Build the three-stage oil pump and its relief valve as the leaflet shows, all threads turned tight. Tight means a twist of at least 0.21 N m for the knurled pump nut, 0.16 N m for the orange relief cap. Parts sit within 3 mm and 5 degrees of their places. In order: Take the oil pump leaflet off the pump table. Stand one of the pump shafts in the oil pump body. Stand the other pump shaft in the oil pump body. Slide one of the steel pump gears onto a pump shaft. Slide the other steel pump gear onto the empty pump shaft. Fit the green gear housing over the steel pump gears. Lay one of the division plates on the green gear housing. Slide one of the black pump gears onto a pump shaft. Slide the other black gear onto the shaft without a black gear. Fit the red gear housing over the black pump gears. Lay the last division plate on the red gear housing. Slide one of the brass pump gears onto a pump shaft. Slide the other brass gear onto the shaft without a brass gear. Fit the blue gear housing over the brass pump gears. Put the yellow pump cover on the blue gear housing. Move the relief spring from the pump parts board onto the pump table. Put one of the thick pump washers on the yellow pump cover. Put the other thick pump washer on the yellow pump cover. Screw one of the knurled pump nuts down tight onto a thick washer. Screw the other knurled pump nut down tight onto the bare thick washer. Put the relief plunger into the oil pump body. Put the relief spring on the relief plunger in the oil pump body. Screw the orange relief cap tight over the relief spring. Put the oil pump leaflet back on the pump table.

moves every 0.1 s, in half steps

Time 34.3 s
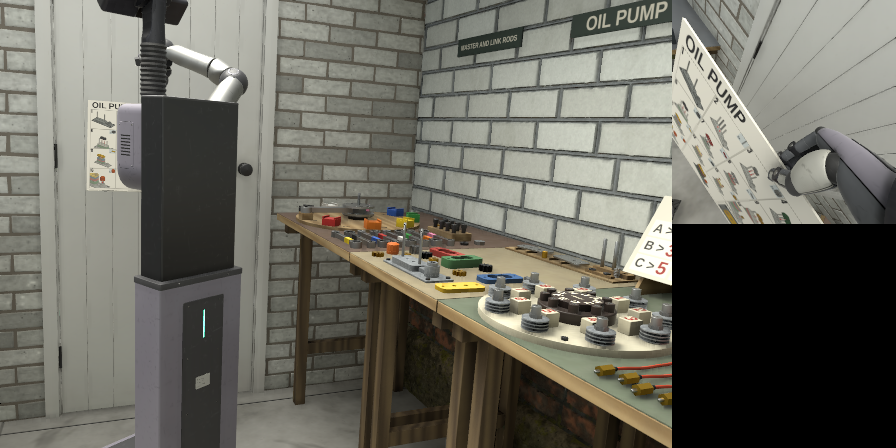C509 R345493752509596472455529585000t513534604i518544606m503543604r489541602e418470718

R500566498e504562501
R499564496e504560501
R499556496e502558500
R499554496e500558500
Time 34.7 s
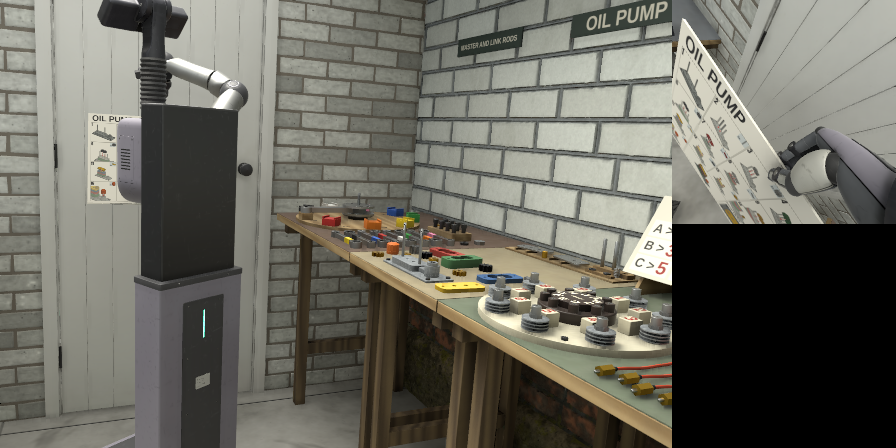C509 R345503752509596472455529585000t513534604i518544606m503543604r489541602e419479718

R500554498e500558500
R500554498e500558500
R500554498e500558500
R500556498e500558500
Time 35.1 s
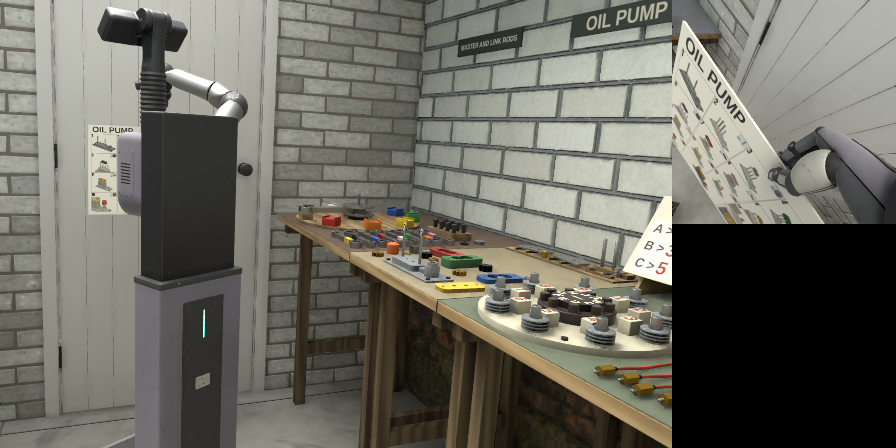C509 R346512752509596472455529585000t513534604i518544606m503543604r489541602e419488718

R499554496e500558500
R499552496e500558500
R499552496e500556500
R500552498e500556500
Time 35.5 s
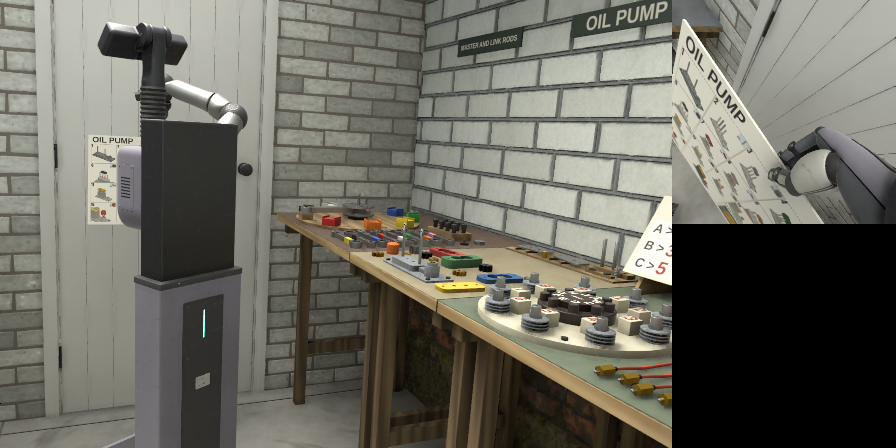C509 R345521752509596472455529585000t513534604i518544606m503543604r489541602e419497718

R500552498e500556500
R500552498e500556500
R500552498e500556500
R499552496m501494497e500556500
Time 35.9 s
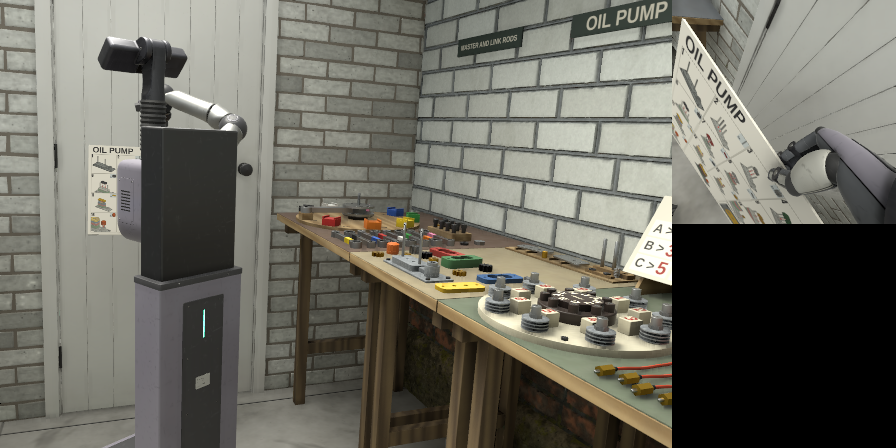C509 R345529752509596472455529585000t513534604i518544606m503543604r489541602e419505718

R499552496e500556500
R499552496e500556500
R500552498e500556500
R500552498e500556500
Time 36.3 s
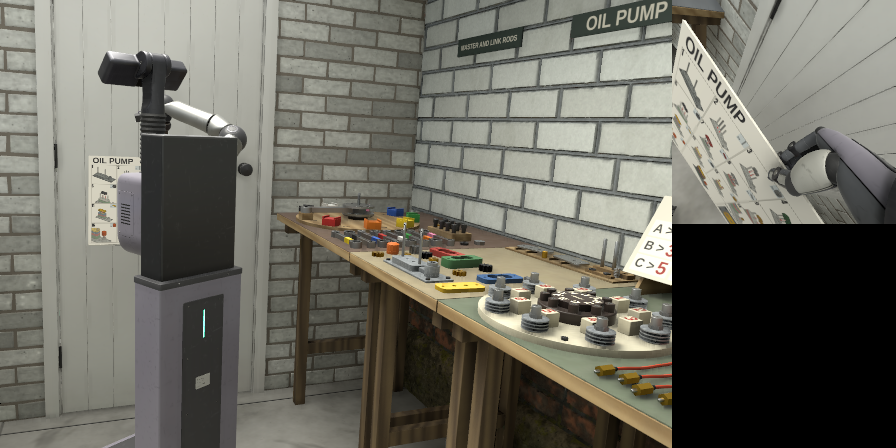C509 R345538752509596472455529585000t513534604i518544606m504543604r489541602e419514718

R500552498e500556498
R500556498e500558498
R500558498e500560500
R500556498e500560500
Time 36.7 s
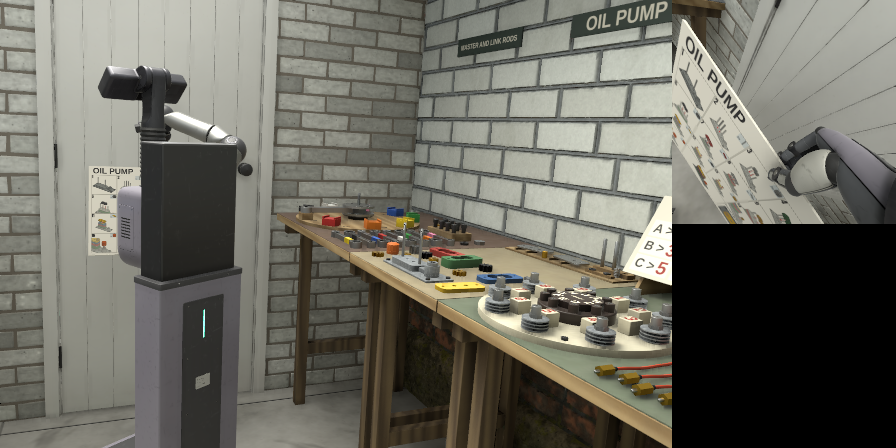C509 R345547752509596472455529585000t513534604i518544606m504543604r489541602e419523718

R500556498e500560500
R499556496e500560500
R499556496e500560500
R499556496e500558500
